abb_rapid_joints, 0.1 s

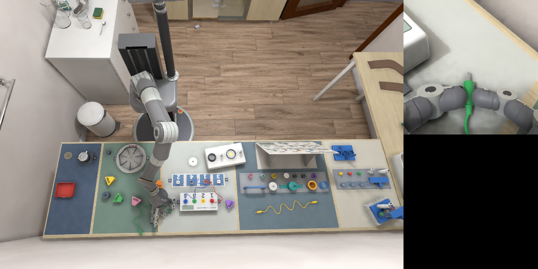R joints -26 69 -34 100 121 64 -77, 762 100 791, 66 41 -63, 63 -76 17, 5, tips 0 -17 158, 30 121 160, 0 11 160, -30 118 163. Torso joints 789. Base. Camera 767 264 2279, -33 5 -94, 6 100 3
MoveAbsJ [-26.1,69.0,-33.6,100.2,120.8,63.7,-76.7], vmax, fine, tool0;
g_MoveTo 5.1;
Set_thumb [0.0,-17.1,158.3];
Set_index [30.3,120.6,160.3];
Set_middle [0.0,11.3,160.4];
Set_ring [-30.3,117.8,163.0];
Set_torso [789.3];
Set_base [0.0,0.0,0.0];

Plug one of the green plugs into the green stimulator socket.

MoveAbsJ [-26.2,68.5,-33.9,100.7,120.7,63.7,-76.9], vmax, fine, tool0;
g_MoveTo 0.0;
Set_thumb [0.0,0.9,146.5];
Set_index [30.3,112.6,166.3];
Set_middle [0.0,-16.6,139.8];
Set_ring [-30.3,111.7,167.7];
Set_base [0.2,0.0,0.0];
